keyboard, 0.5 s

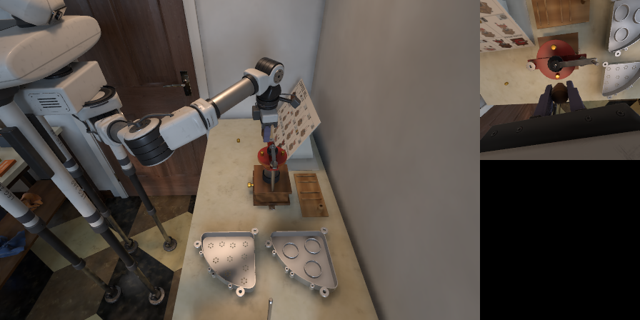R 63 477 651, -2 100 6, 10 7 -99, 26. Base. Camera 786, -3 67 74, 100 5 0

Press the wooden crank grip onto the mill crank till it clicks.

> d18 f14 s72 i1 e6 x26
